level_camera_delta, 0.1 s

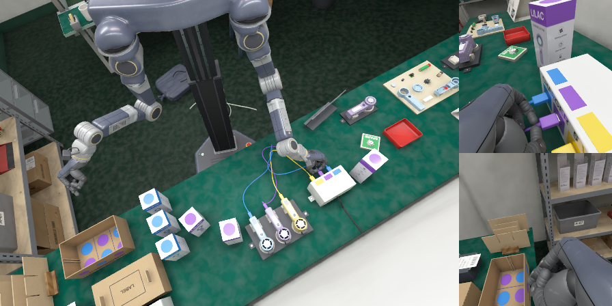R -667 805 256, 8 71 -70, -99 1 -10, 0, tips 21 44 80, 17 46 124, 7 44 74, -10 40 66, -22 39 60. L 283 1082 404, 23 88 -41, -88 1 -47, 0, tips 18 -37 105, 19 -54 106, 7 -44 63, -10 -42 57, -22 -41 52. Base. Camera 1111, -11 90 43, 99 12 0

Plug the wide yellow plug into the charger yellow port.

R500500500t500500500i499502501m500500500r500499501l500500500 L501499496t500501500i500500501m500500503r500500502l500500502 B500500500
